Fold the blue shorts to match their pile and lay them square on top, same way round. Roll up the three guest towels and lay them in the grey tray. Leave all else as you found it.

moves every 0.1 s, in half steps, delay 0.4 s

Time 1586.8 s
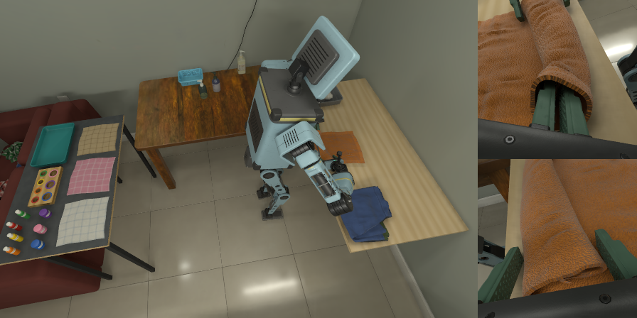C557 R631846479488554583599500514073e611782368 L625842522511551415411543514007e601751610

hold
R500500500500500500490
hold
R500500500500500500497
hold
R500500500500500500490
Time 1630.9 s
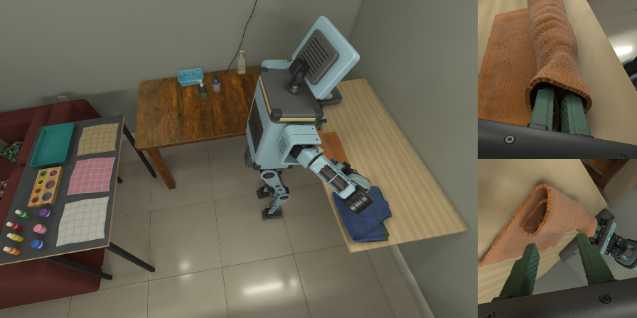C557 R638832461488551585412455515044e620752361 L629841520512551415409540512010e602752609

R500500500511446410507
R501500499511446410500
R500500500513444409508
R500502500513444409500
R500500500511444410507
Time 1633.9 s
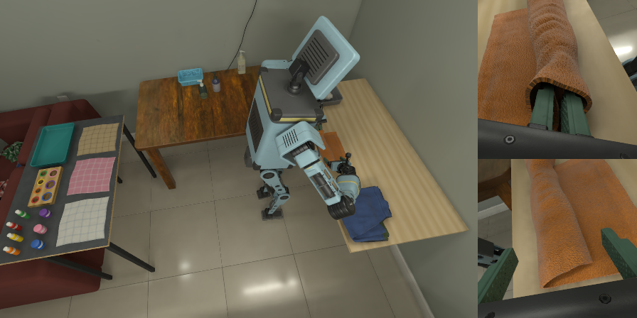C557 R637836470488553584599507510096e609775361 L629841520512551415409540512010e602752609

R499520514497500500500e508510515
R498520510e503512513
R499518508e504510510
R498520504
R500518503
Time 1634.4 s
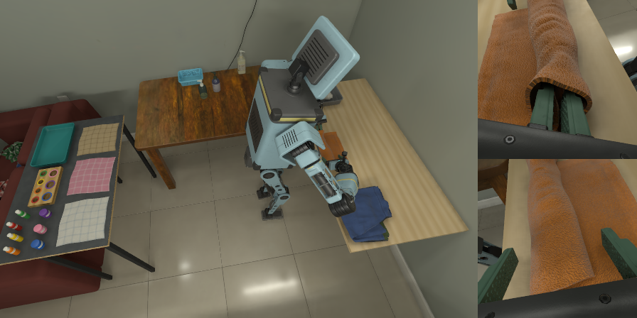C557 R636841476489554584599500514096e612778366 L629841520512551415409540512010e602752609

R501508501
R500502500
hold
hold
R500500500500500500487
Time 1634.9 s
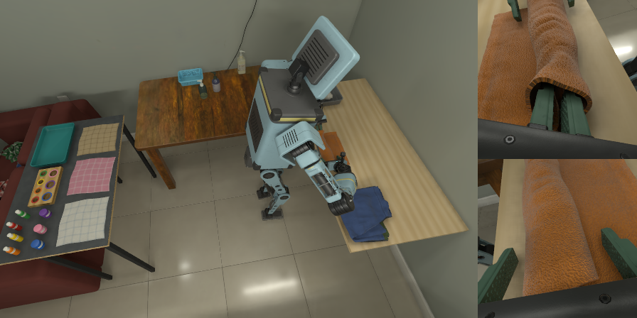C557 R636846477488554583599500514096e612781368 L629841520512551415409540512010e602752609

hold
hold
hold
R500500500500500500488
hold
hold
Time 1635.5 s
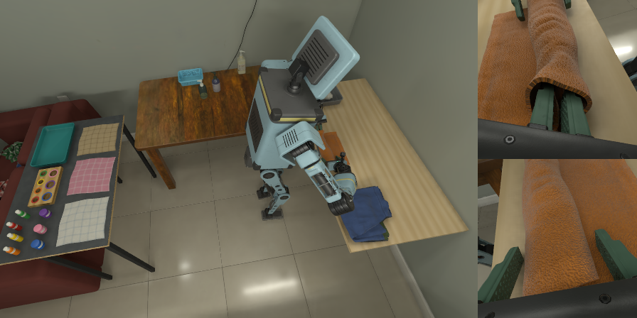C557 R636846477488554583599500514083e612781369 L629841520512551415409540512010e602752609

hold
R500500500500500500488
hold
hold
R500500500500500500497
hold
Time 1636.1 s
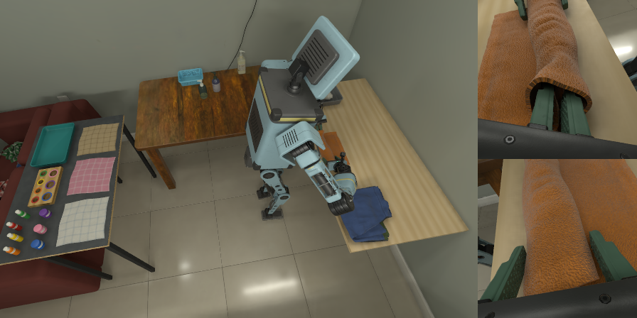C557 R636846477488554583599500514071e612781369 L629841520512551415409540512010e602752609

hold
R500500500500500500490
hold
hold
hold
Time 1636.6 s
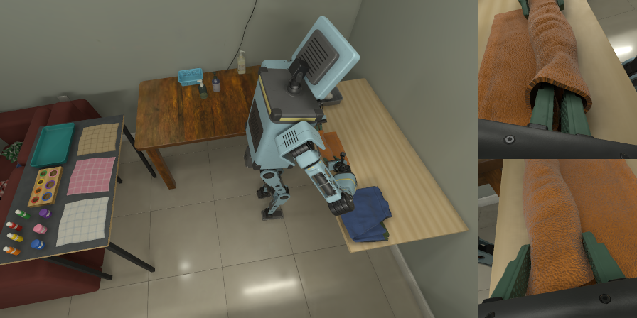C557 R636846477488554583599500514057e612781369 L629841520512551415409540512010e602752609

R500500500500500500490
R500500500500500500490
R500502500500500500497
hold
hold
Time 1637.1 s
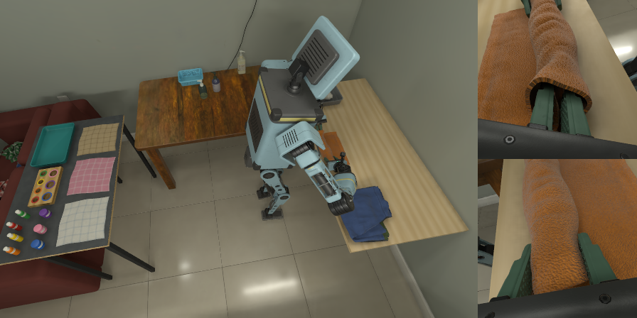C557 R636845477488554583599500514037e612781368 L629841520512551415409540512010e602752609

hold
R500500500500500500490
R500500500500500500490
R500500500500500500495
hold
hold
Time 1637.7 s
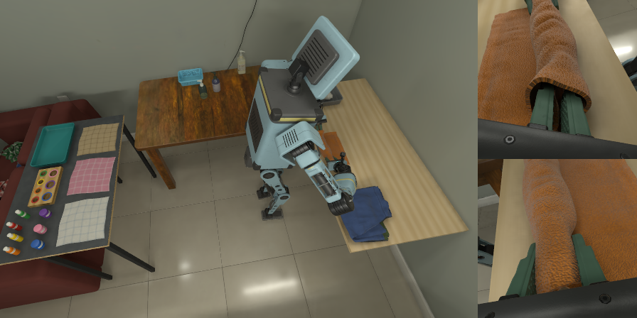C557 R636846477488554583599500514035e612781369 L629841520512551415409540512010e602752609

hold
R500502500500500500490
R500502500500500500490
R500502500499500501490
R500502500499500501490
R501500501499500499490
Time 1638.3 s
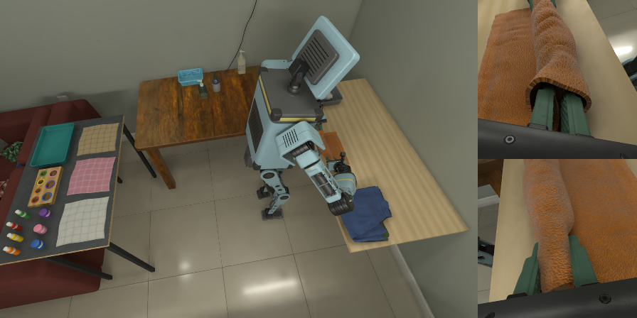C557 R636845477488554583599500514025e612781368 L629841520512551415409540512010e602752609

hold
R501502499
hold
hold
hold
